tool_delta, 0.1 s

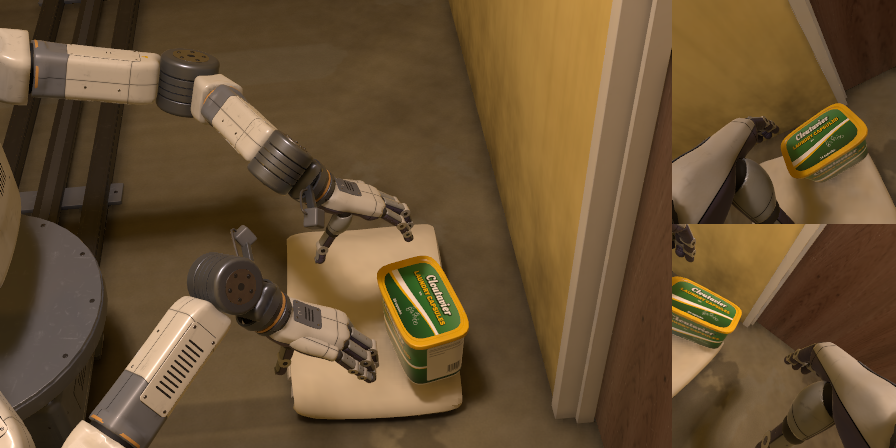R -89 1053 789, 0 100 0, 100 0 6, 96, tips 15 -12 123, 21 106 124, 4 106 125, -13 107 122, -28 104 102. L -32 1091 1034, 2 100 -2, -96 1 -28, 96, tips 15 23 116, 21 -117 117, 4 -118 118, -12 -119 114, -27 -112 97. Camera 1411, -5 71 71, 100 7 0

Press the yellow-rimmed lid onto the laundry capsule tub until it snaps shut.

done
